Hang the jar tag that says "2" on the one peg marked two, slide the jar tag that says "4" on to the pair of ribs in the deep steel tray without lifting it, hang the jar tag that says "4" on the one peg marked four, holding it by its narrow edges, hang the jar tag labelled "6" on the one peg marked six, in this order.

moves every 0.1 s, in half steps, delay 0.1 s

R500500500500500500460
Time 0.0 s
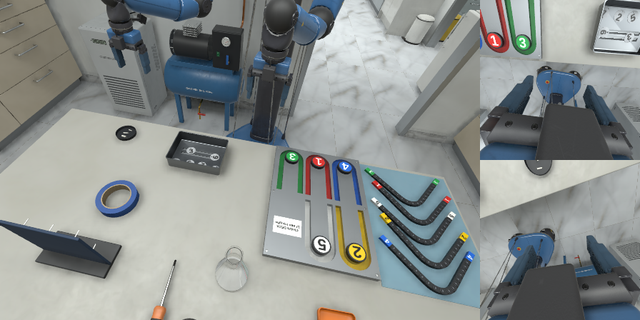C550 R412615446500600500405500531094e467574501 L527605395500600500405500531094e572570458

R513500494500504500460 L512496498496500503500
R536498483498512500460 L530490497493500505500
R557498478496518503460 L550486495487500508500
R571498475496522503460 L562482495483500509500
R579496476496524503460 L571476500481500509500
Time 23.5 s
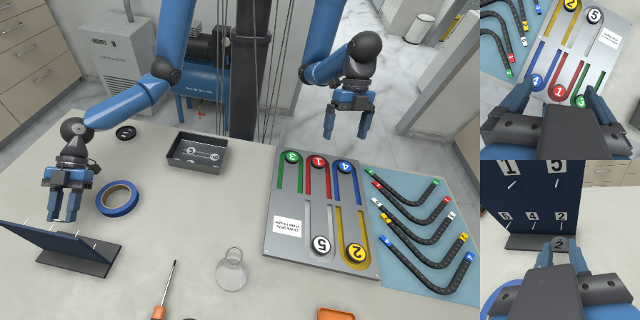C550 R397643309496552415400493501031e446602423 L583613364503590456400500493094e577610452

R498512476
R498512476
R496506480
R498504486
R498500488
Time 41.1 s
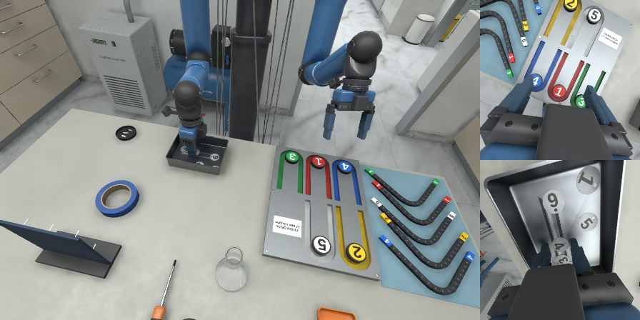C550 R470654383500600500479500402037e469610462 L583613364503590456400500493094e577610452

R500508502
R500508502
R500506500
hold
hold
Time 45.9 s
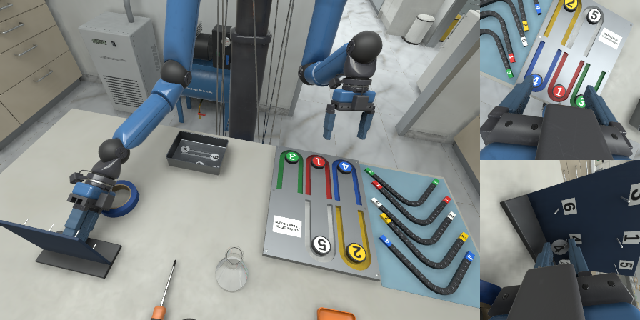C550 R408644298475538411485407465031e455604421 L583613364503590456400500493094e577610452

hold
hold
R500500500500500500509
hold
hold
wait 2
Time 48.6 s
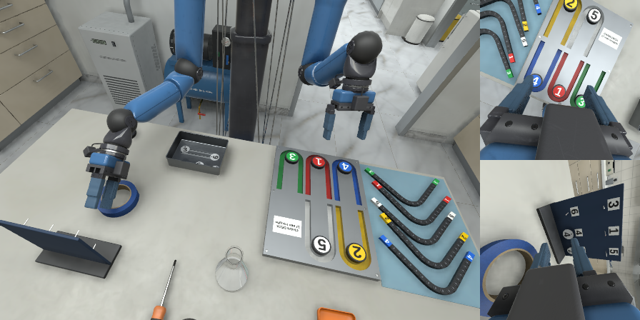C550 R422636321492552415481416450040e463610442 L583613364503590456400500493094e577610452

R588490582533480482500
R589494580536482483500
R589498578536484487500
R593500577539488489500
R595502577539492493500
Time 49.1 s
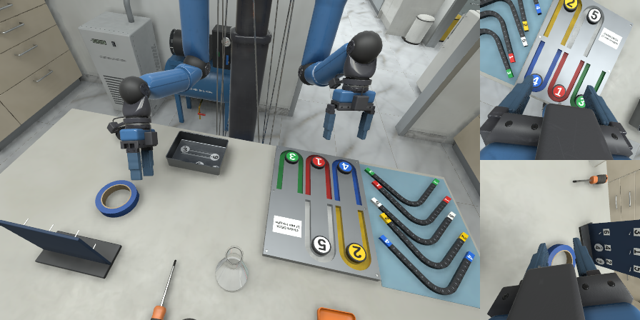C550 R446635344511577437481440423047e469611452 L583613364503590456400500493094e577610452

R595504575540492495500
R595508577540494497500
R593510575539498501500
R595516575540502505500
R592518573540504507500
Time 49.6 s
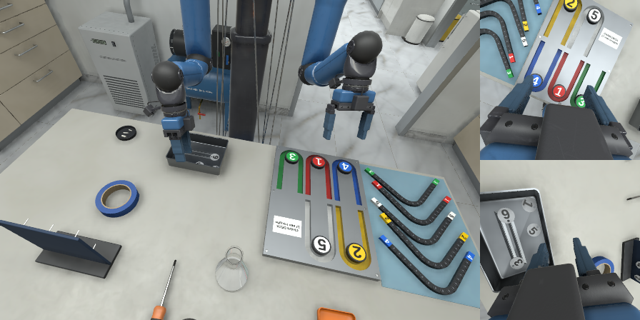C550 R472637365511594469483471406047e469611458 L583613364503590456400500493094e577610452

R583520566534504508500
R571520556528504509500
R550518540522504508500
R531512525515504503500
R516506511506502501500
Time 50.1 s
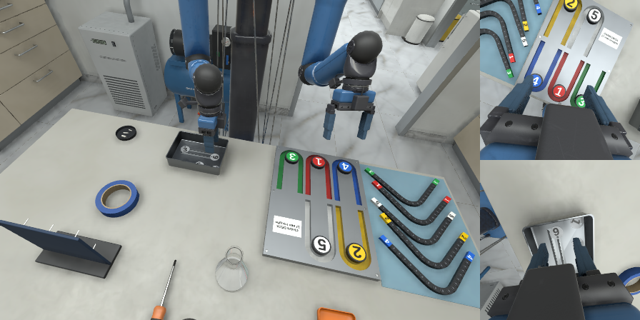C550 R488642379502600492480492402047e468611457 L583613364503590456400500493094e577610452

hold
hold
hold
R500510500504500501500
R500524500508500501500
R500538500511500502500
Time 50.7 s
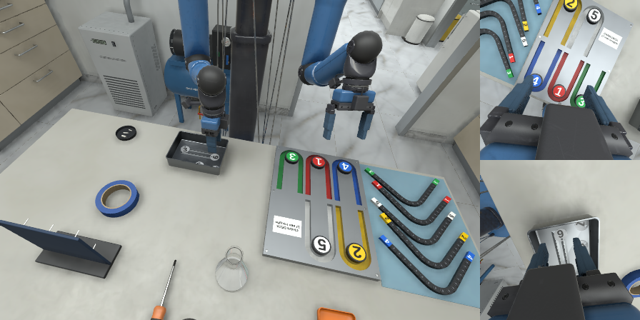C550 R488644379501600494480495402047e469611456 L583613364503590456400500493094e577610452

R500546500511500502500
R500542500
R500534500
R500524502
R500514502
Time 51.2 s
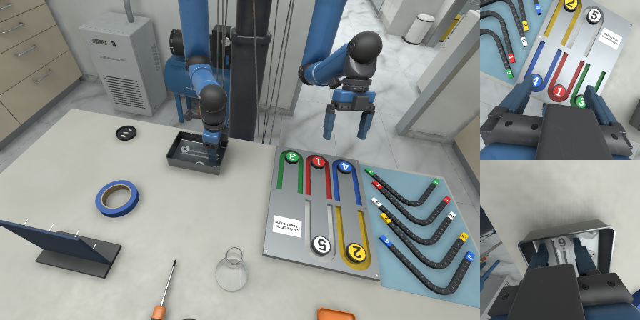C550 R488655379500600500480500402047e469611456 L583613364503590456400500493094e577610452

hold
hold
R500500500500500500493
hold
hold
hold
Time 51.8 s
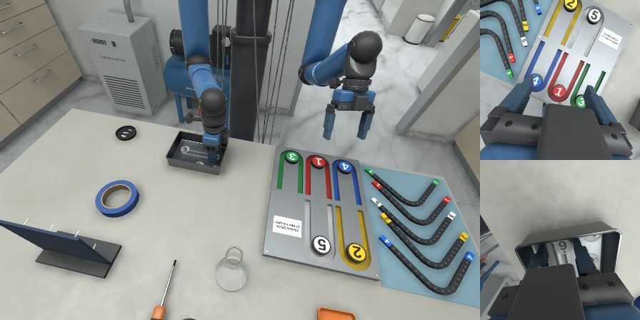C550 R488656380500600500480500402047e469611456 L583613364503590456400500493094e577610452

hold
hold
R500498500500500500488
hold
hold
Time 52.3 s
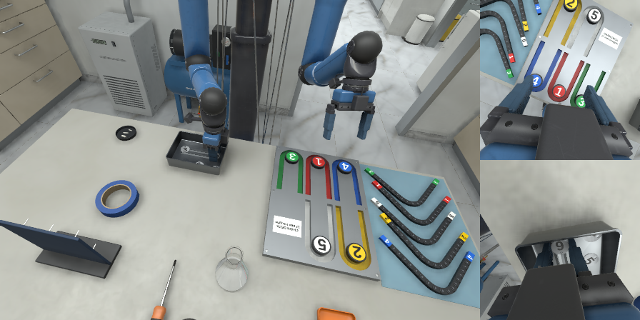C550 R488656380500600500480500402031e469611456 L583613364503590456400500493094e577610452

hold
R500490502
R500476502
R500456500494500499500
R495438495487498498500
R477438476479488498500
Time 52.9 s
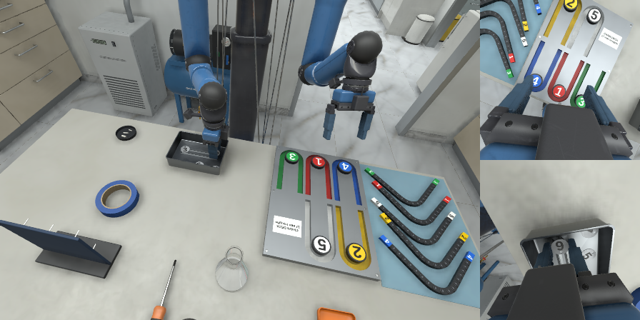C550 R488648379501600496480497402031e468611456 L583613364503590456400500493094e577610452

R455448451469474499500
R437462432464466504500
R427474420461462511500
R422482414460460517500
R420488415461462523500
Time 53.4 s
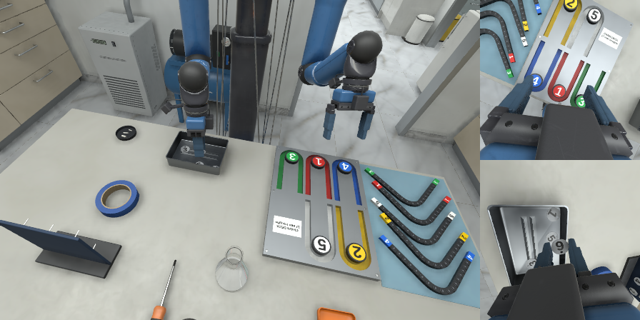C550 R474637363503594467509467406031e469611456 L583613364503590456400500493094e577610452

R420492415463464529500
R422494414463466533500
R422498414464468537500
R421500412465472541500
R423504412467474544500
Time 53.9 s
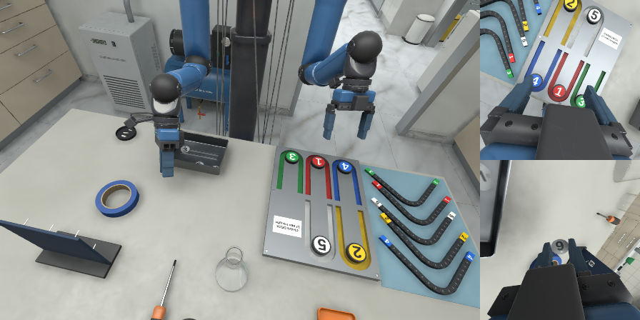C550 R452636339495577437550447431031e469611451 L583613364503590456400500493094e577610452

R423506412470476548500
R425512412472480550500
R429514411477484551500
R439516418480488548500
R451518428483490544500
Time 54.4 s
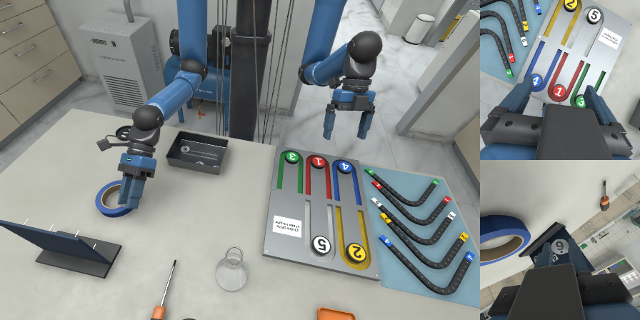C550 R433638314480552417582463457031e465609438 L583613364503590456400500493094e577610452

R464516447489494530500
R478510467493498519500
R491504485
R500500498498500502500
hold
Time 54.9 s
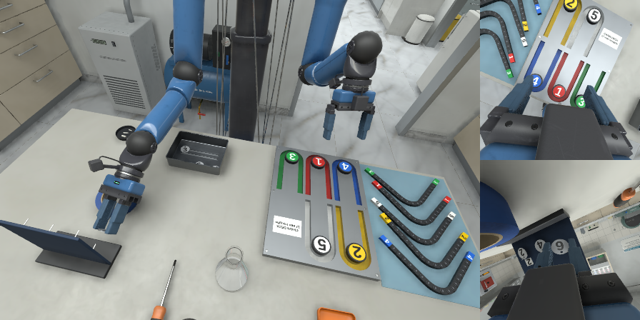C550 R426641303474541413590478463031e463608431 L583613364503590456400500493094e577610452

hold
R498504490
R495508481
R493510475
R493508475
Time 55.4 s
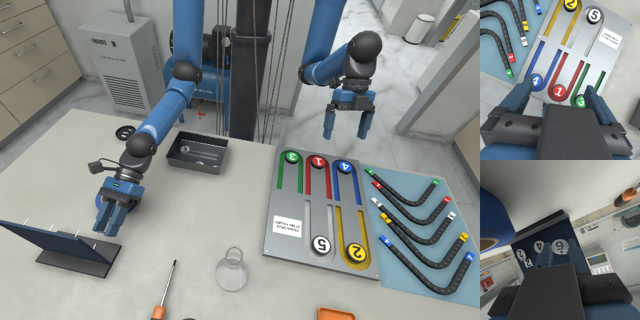C550 R425642301474541412590478463031e462607427 L583613364503590456400500493094e577610452

R496506478
R497502484
R498500488
R496500489
R496502489
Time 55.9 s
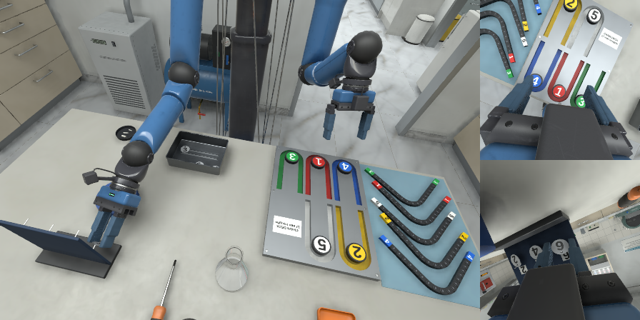C550 R424644295474541412590478463031e461605422 L583613364503590456400500493094e577610452

R498500490
R499500494
hold
hold
hold
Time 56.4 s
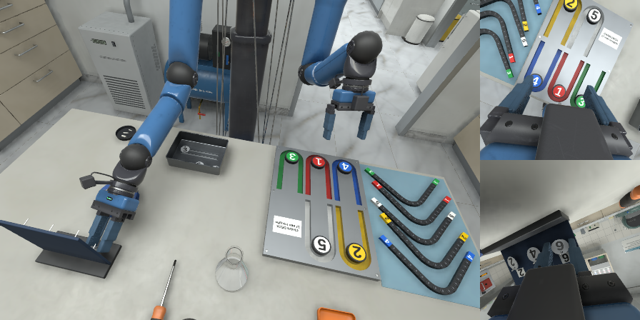C550 R424644294474541412590478463031e460604421 L583613364503590456400500493094e577610452

R500500502500500500509
hold
hold
hold
R503496504
R504492513
